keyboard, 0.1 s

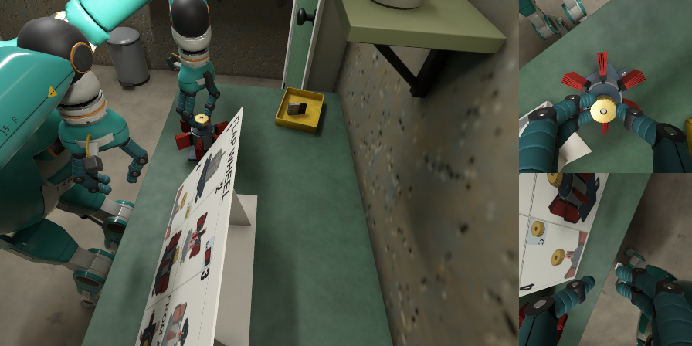R -224 421 325, -1 100 0, -93 -1 -37, 26, tips 0 -22 145, 12 21 146, -12 21 147. L -112 473 567, 0 100 -1, 61 0 79, 24, tips 0 20 145, 12 -19 146, -12 -22 146. Base. Camera 591, 5 77 64, 100 -6 0

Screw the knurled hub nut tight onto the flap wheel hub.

R> x1 L> e12 x15 thumb 0 1 1 middle 0 -1 0
